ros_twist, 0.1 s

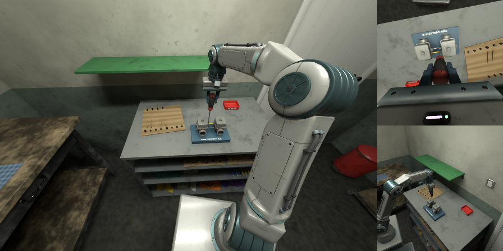R 567 114 288, 5 0 -100, -12 99 0, 31. Camera 3 161 672, 69 9 -72, 13 -99 0

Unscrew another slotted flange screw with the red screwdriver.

twist: {linear: {x: 0.001, y: -0.007, z: 0.000}, angular: {x: -0.02, y: -0.01, z: 2.14}}
gripper: {position: 0.023}
